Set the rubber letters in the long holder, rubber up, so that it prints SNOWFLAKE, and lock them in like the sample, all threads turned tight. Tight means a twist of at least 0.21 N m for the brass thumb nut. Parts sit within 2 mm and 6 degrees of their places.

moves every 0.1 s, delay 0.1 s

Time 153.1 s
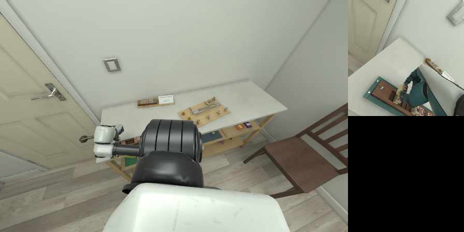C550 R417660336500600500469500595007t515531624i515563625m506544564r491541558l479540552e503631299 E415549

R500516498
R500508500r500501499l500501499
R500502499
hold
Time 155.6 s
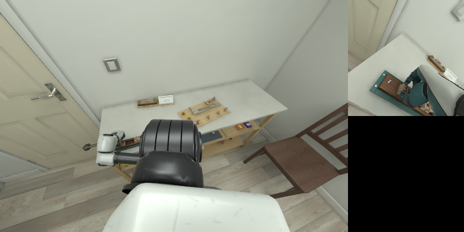C550 R417669334500600502470498595008t515531624i515563625m507545563r490542556l478542551e503633292 E415549

R500503499
Ri502489496r500501500
hold
hold
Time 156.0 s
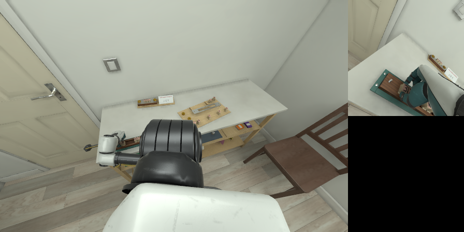C550 R417671334500600502470498595008t515531624i515563625m507545563r490543556l478542551e503633292 E415549

hold
Rt501508498i501492498
R500497499t500503499i500497499
Rt500499500i500501500
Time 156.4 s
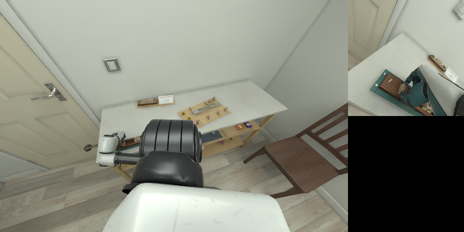C550 R417671334500600502470498595008t515531624i515563625m507545563r490543556l478542551e503633292 E415549

R500495499t500497500i500503500
R500487499t500495500i500504500
R499477499t500493500i500506500m500500502r500500503l500499501
R499470499t500495500m500499506r500499504l501497503
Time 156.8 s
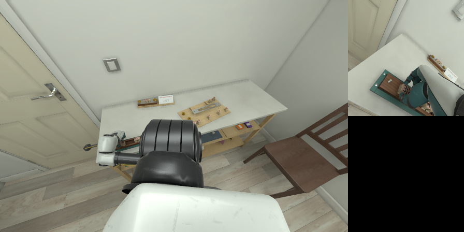C550 R418669334500600502470498595013t515527624i515566625m507545563r490543556l478542551e503633292 E415549

R499468499r500496505l501498506
R500474499m500500506r500498505l500499504
R500482499m500500506r500500504l500500502
R500491499r500501503l500500502
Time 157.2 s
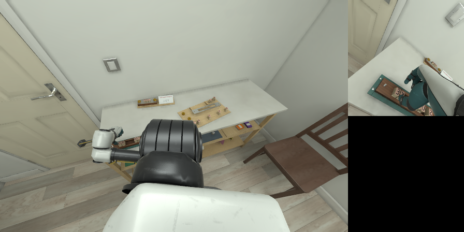C550 R417658334500600502470498595019t515523624i515571625m507544569r490540562l478540556e502632295 E415549

Rr500500502
Rr500500502
R500498499l500500502
Rr500500501
B499499499
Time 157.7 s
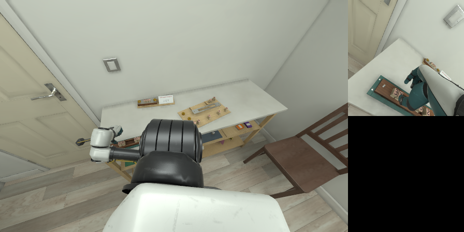C550 R417656334500600502470498595020t514522624i515571625m507544574r490541566l478540559e501632295 E415549

B497495495
B494489490
Rl501499500 B491484484
B488479479
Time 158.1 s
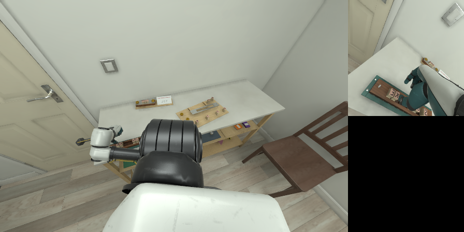C549 R418656334500600502470498595020t515522624i515571625m507544574r490540566l478540559e501632296 E415549

B486474474
B483470471
B480466467
B479463464
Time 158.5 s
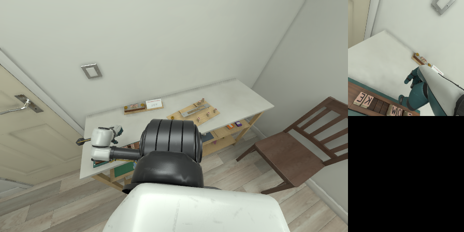C549 R418656334500600502470498595020t515522624i515571625m507544574r490540566l479539559e500632295 E415549

B478462462
B477460460
B477461461
R500498498 B477462462
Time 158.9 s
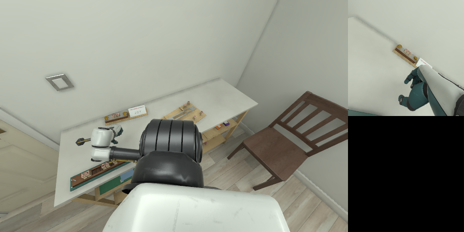C550 R418656334500600502470498595020t515522624i515571625m507544574r490540566l479539559e499632293 E415549

B478463464
B480465465
B482468468
B484471471
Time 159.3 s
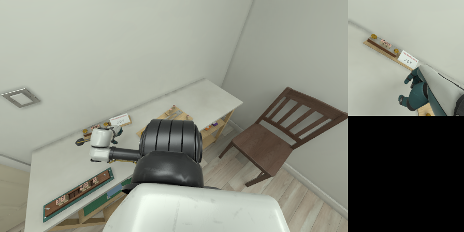C550 R417656333500600502470498595020t515522624i515571625m507544574r490540566l479539559e499632293 E415549

B486476477
B489481482
B492486486
B496492492
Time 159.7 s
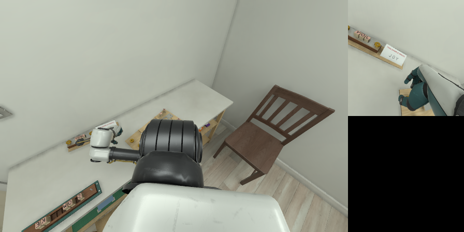C550 R417656333500600502470498595020t515522624i515571625m507544574r490540566l479539559e500632294 E415549

hold
hold
hold
hold
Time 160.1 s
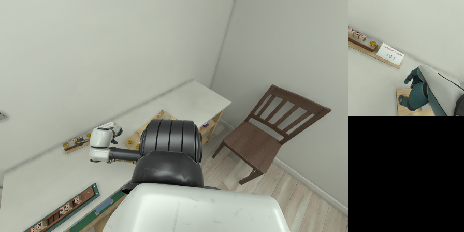C550 R417656333500600502470498595020t515522624i515571625m507544574r490540566l479539559e501632295 E415549

hold
hold
hold
hold
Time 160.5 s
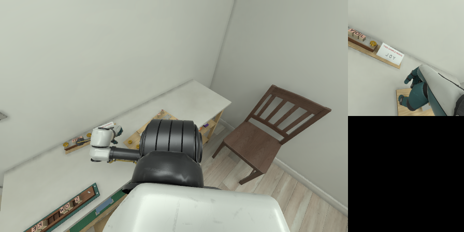C550 R417656334500600502470498595020t515522624i515571625m507544574r490540566l479539559e501632295 E415549

hold
E506501
E526506
E558513
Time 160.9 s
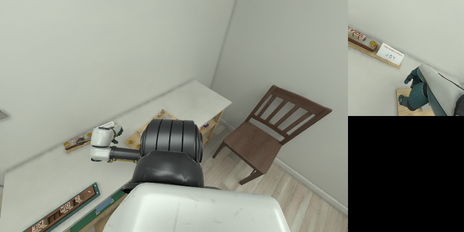C550 R419656335500600502471498596020t515522624i515571625m507544574r490540566l479539559e502632295 E416549

E592520
E617525
E624527
E613524
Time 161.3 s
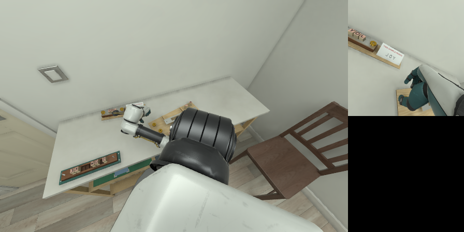C554 R463654360501600502508498600020t515522624i515571625m507544574r490540566l479539559e527630293 E437554

E583518
hold
hold
hold
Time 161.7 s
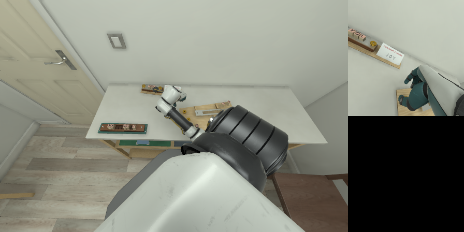C559 R510653367501600502541498591020t515522624i515571625m507544574r490540566l479539559e547629283 E456558

hold
hold
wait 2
R514499501500501500500
R531500502500504499500
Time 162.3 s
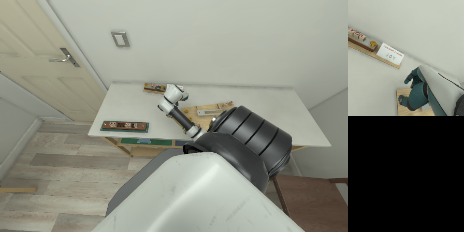C559 R512653367501600502542498591020t515522624i515571625m507544574r490540566l479539559e548629282 E457558

R552500504499510498500
R565499505498517498500
R572497507497523497500
R573496507496528496500
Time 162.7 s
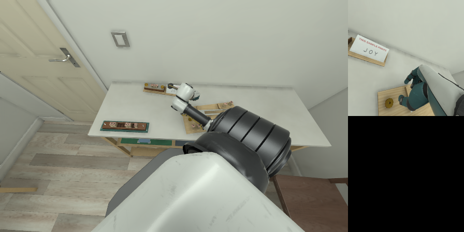C559 R533653369503600500556498583020t515522624i515571625m507544574r490540566l479539559e569620288 E457558

R573495507495533495500
R573495508494536495500
R573496508493538496500
R573497508492540497500
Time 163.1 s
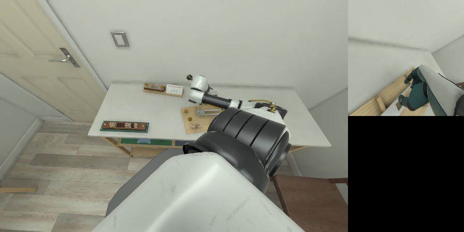C559 R562653372507599490586499551020t515522624i515571625m507544574r490540566l479539559e591594303 E457558

R570500508492540498500
R566503508493539499500
R555509505494533500500
R541514502495526501500
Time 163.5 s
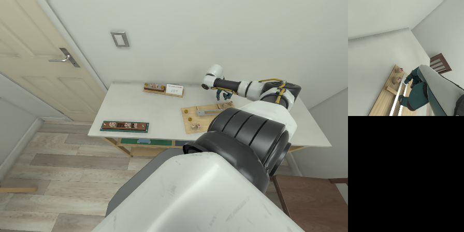C559 R591654375499597478600500496020t515522624i515571625m507544574r490540566l479539559e591581313 E457558

R524518499496516500500
R511517498498508500500
R501511497
R498504498500500499500
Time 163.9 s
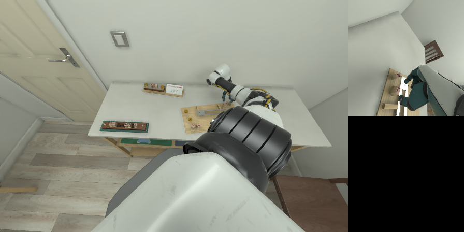C559 R598660375495597474598500481020t515522624i515571625m507544574r490540566l479539559e584591313 E457558

hold
hold
hold
hold
hold
